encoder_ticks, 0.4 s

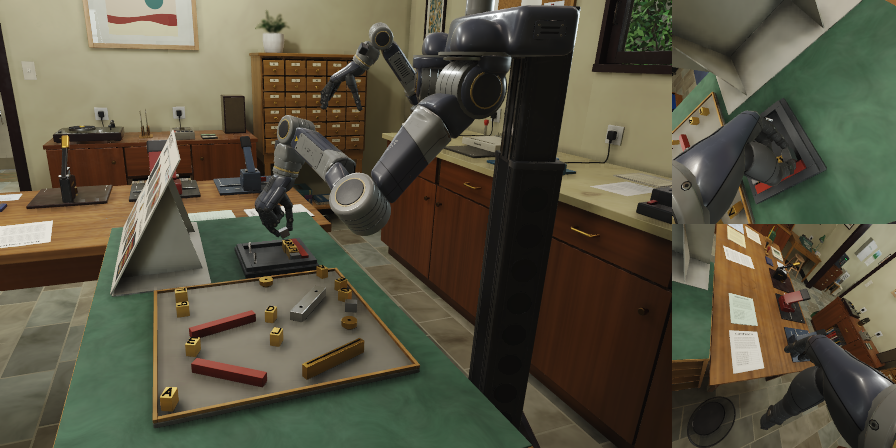R joints 93 72 -43 122 75 -108 27, 340 -401 312, 0 0 -100, 97 -26 0, 96, tips 15 -12 123, 21 106 124, 4 106 125, -13 107 122, -28 104 102. L joints 20 48 -69 90 30 -103 75, 465 57 58, -33 -13 -94, -86 -37 35, 8, tips 15 -30 124, 15 -62 126, 7 -45 63, -10 -43 56, -22 -42 51. Torso joints 582. Base. Camera 297 1156 446, 3 -95 -32, -100 -4 2
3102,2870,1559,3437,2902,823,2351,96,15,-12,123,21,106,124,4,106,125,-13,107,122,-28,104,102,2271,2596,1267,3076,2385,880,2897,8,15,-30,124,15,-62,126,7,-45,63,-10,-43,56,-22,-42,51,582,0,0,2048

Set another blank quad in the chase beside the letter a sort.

3102,2870,1559,3437,2903,823,2351,96,15,-12,123,21,106,124,4,106,125,-13,107,122,-28,104,102,2275,2579,1255,3072,2356,888,2921,0,16,-43,120,17,-48,120,7,-45,63,-10,-44,55,-21,-42,51,582,0,0,2048
